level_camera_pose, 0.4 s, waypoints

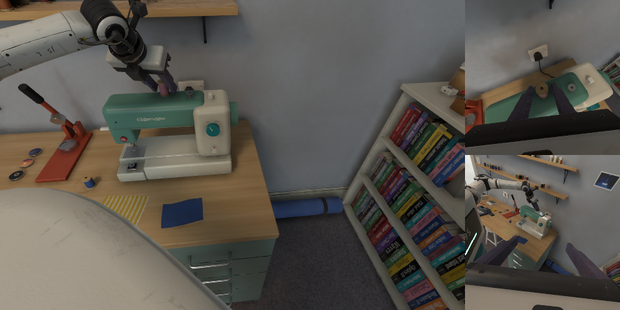R 217 103 81, -45 44 78, 84 -9 54, 128. L -200 302 612, 10 79 61, 99 0 -17, 48. Camera 585, 0 68 73, 100 0 0
R554526270455544578584491554128 L450576403510579561599500483048

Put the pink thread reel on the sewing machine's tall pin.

L448567391510577562599500483048
